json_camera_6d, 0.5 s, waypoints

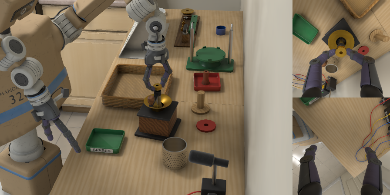R -241 129 1348, 32 82 47, 66 16 -73, 126, tips 0 -74 146, 0 74 147. L 39 -42 1626, 3 85 53, 82 -33 48, 23, tips 0 19 145, 0 -20 146. Base. Camera 1025, -3 -84 -54
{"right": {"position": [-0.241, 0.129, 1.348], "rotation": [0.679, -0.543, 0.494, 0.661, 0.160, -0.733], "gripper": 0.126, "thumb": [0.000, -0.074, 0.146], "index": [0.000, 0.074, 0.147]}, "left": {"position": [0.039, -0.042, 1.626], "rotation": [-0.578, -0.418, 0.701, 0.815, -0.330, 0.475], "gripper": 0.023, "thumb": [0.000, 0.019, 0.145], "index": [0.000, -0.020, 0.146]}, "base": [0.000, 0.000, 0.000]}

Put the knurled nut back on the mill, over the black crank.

{"right": {"position": [-0.241, 0.130, 1.348], "rotation": [0.679, -0.543, 0.494, 0.661, 0.160, -0.733], "gripper": 0.126, "thumb": [0.000, -0.074, 0.146], "index": [0.000, 0.074, 0.147]}, "left": {"position": [0.039, -0.042, 1.627], "rotation": [0.467, -0.481, 0.742, 0.884, 0.224, -0.410], "gripper": 0.008, "thumb": [0.000, 0.002, 0.138], "index": [0.000, 0.005, 0.136]}, "base": [0.000, 0.000, 0.000]}
